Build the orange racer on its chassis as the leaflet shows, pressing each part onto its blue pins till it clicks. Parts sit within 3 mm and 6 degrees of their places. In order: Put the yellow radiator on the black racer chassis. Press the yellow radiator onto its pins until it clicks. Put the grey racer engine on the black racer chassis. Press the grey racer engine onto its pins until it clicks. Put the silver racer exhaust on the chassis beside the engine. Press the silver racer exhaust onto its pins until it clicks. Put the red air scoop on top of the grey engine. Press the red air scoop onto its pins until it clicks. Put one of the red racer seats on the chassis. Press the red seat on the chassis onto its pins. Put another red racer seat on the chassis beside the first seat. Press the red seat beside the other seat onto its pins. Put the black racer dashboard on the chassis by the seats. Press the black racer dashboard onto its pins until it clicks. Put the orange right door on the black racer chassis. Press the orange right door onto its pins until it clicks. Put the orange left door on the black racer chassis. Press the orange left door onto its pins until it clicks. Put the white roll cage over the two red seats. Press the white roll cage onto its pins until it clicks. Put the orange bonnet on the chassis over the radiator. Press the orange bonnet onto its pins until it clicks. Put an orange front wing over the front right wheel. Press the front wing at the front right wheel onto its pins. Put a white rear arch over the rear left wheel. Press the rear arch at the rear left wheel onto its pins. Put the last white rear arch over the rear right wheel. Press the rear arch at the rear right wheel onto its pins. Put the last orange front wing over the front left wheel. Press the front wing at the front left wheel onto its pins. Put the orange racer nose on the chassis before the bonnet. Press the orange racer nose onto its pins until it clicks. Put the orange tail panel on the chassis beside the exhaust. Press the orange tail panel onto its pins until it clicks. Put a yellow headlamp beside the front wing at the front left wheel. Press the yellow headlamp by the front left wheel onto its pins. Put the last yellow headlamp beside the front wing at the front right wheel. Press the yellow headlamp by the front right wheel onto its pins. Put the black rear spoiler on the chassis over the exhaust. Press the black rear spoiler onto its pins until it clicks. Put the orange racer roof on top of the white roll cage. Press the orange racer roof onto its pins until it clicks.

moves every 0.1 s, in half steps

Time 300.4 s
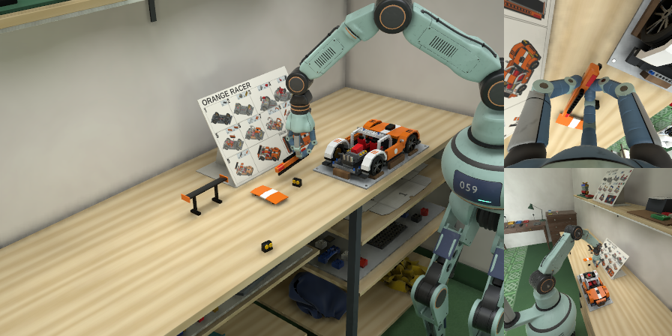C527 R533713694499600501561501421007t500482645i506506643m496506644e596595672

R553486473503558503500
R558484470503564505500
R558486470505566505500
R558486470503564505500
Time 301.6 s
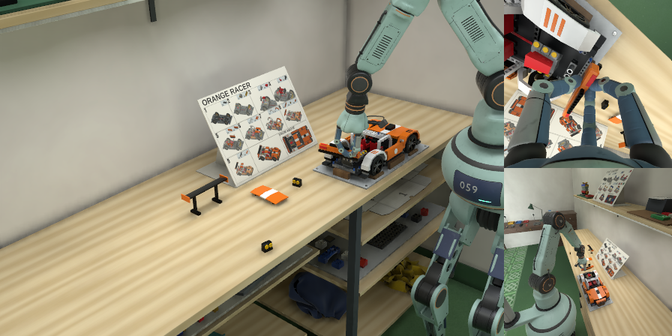C527 R569705676492599512432504427007t500482645i506506643m496506644e621570657

R519528493499520502500
R507524496500508500500
hold
hold
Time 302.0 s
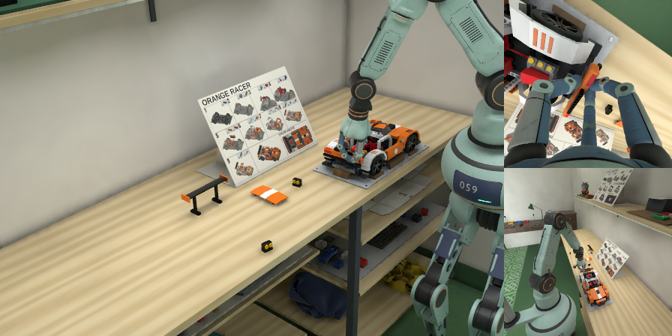C527 R571709675493599513428504431007t500482645i506506643m496506644e619572656

hold
R500514500500502500500
R501530498499502502500
R501528498
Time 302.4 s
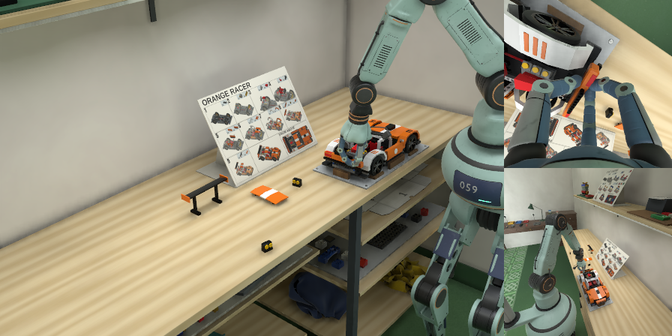C527 R571713675492599513427503431007t500482645i506506643m496506644e616573656

R501518498
hold
R500502500
hold
hold
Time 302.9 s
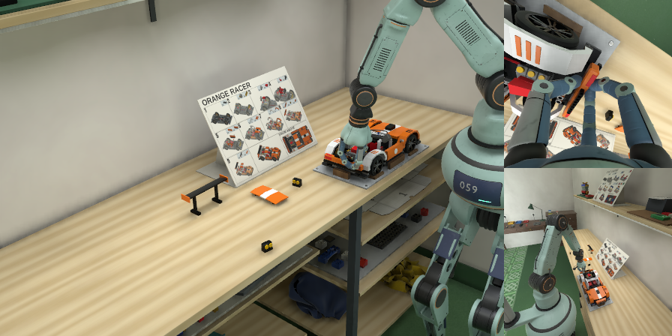C527 R571714675492599513427503431007t500482645i506506643m496506644e615575656

Rt500513494i487492491m514490490
Rt500499500i499500500m501500500
Rt500498500i502501500m498501500
Rt500496500i503502500m497502500
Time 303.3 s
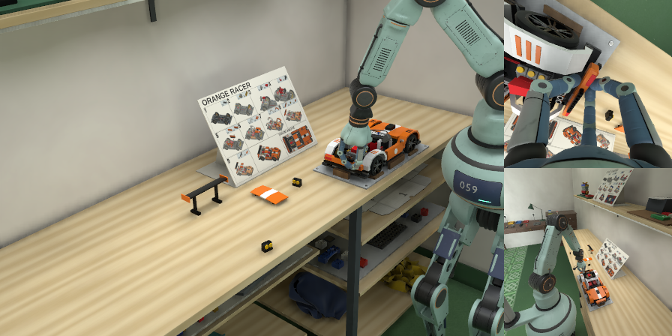C527 R571714675492599513427503431012t500479646i508507644m494508645e615575656

hold
hold
Rt500501500i505502501m492503500
Rt500502500i507502502m490503501
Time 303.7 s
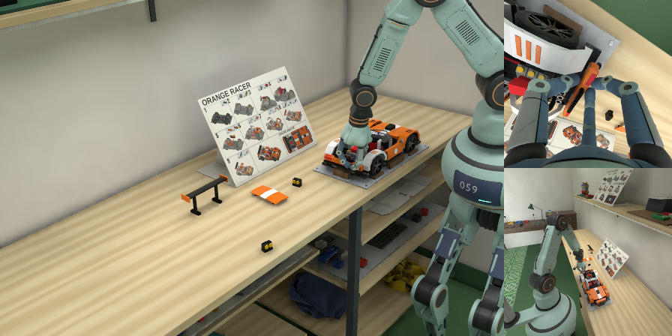C527 R571714675492599513427503431016t500477646i511508643m492509645e615575656

Rt500501501i507502503m491502502
Ri505502502m494501501
hold
Ri502501500m498500500
Ri502500501
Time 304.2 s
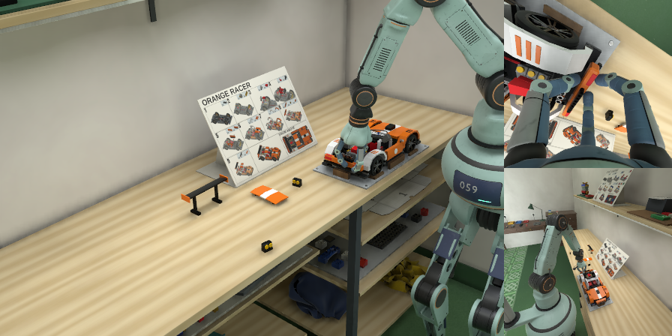C527 R571714675492599513427503431027t500478647i518511646m482511646e615575656

R500488500
R500468500
R502456501
R500454500
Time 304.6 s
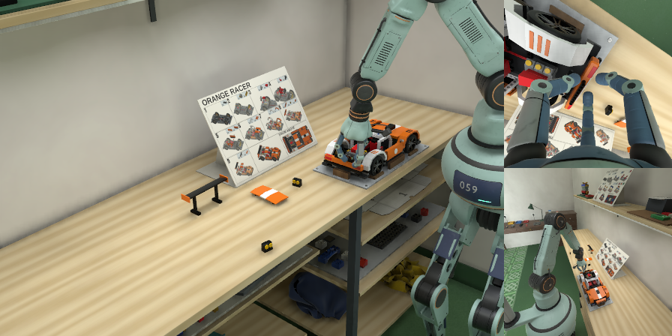C527 R571708675492599513427503431028t500478647i519511647m482511646e619571656

R499466504498510499500t500488500i510506500m489506501
R499484510498524499500t500476500i520512500m479512501
R498496516498538501500t500467500i529517500m471517500
R497498518498550501500t500464499i533519499m467519499
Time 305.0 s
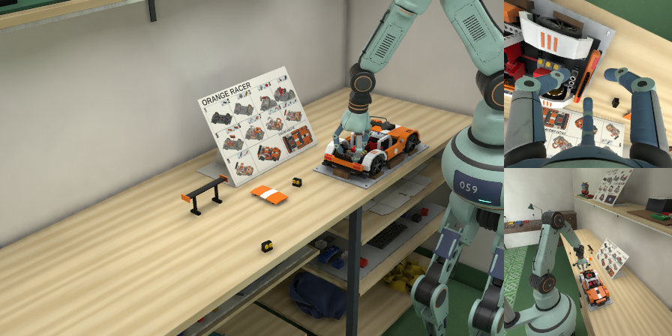C527 R571704677494599513417502444069t500456647i537521648m464521647e622569656

R498498522499558502500t500463499i534520499m466520499
R499498525499562502500t500472498i526516497m473516497
R500500523499560504500t500485498m484509497
R498500522499560504500t500493498
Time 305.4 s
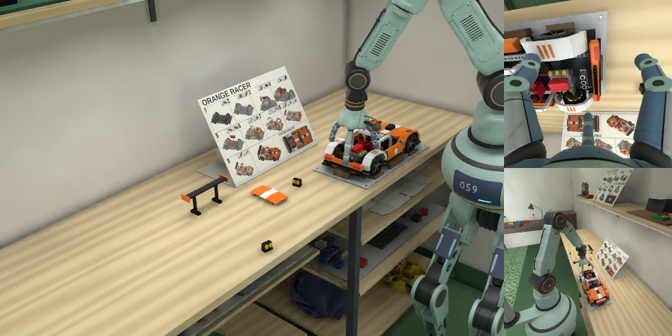C527 R570703681498599513401500486142t500418646i571541646m429541646e621570658

R498498522501560502500t500496499
R498498522501560502500t500498500i501500500
R498498522501560502500t500501500
R498498522503560503500
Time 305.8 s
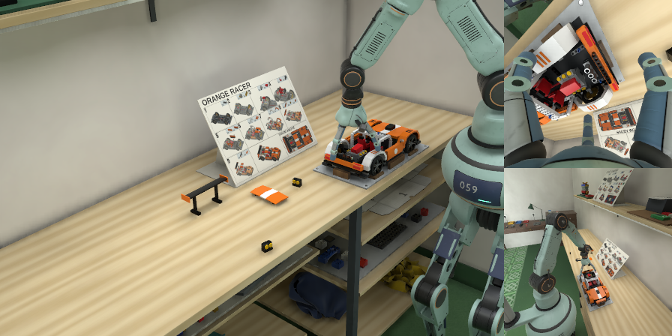C527 R570703687502599514405498532142t500415645i573542645m427542645e619571661

R498500522503560503500t500501500
R498500522505558505500
R498498524505560505500
R498498522505560504500
